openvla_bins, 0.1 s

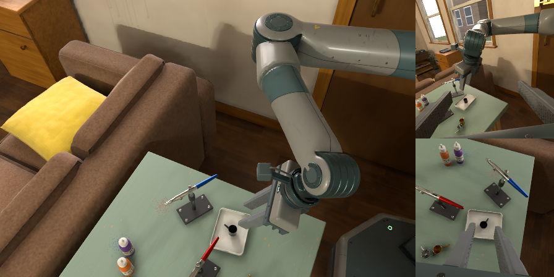R 90 169 749, -41 42 81, 31 -77 56, 37. L 292 264 445, -29 -55 79, 95 -27 16, 128. Camera 841, -5 -60 -80

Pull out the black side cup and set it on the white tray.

128 128 128 128 128 128 73 128 128 128 128 128 128 255
